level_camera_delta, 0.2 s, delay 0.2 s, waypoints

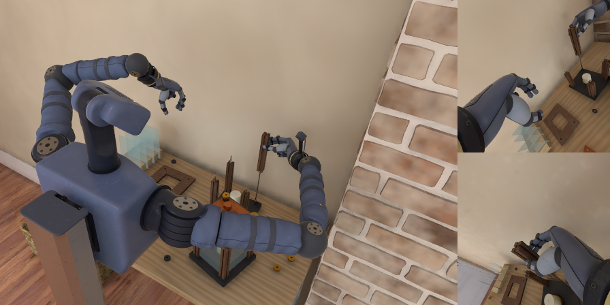R 202 814 1127, -84 30 45, 49 6 87, 18, tips 15 29 124, 25 61 125, 8 62 125, -10 42 57, -21 38 54. L -150 712 1168, 5 100 3, -77 6 -63, 38, tips 15 -21 124, 24 -73 126, 6 -73 126, -10 -40 66, -22 -39 59. Base. Camera 1994, 4 61 79, 100 -7 0

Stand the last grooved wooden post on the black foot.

R500546500500500500485t503530489i497485494m498484493r500500500l501500500 L500500500500500500501t500500500i500501500m500500500r500500499l500501499 B500500500
